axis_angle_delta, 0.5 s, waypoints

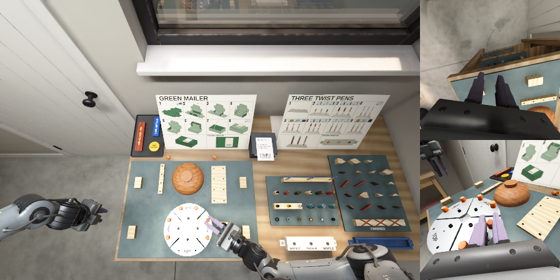R 195 2 950, 55 77 -33, 81 -59 -2, 15. L 219 431 991, 0 0 -100, 92 -40 0, 27. Base. Head 0 69. Camera 216 0 1813, 36 0 -93, 0 -100 0

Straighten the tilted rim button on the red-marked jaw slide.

right position: 0.0 0.0 -0.8; rotation: -0.29 0.95 -0.12 0.3; gripper: 0.0
left position: 0.0 0.0 0.0
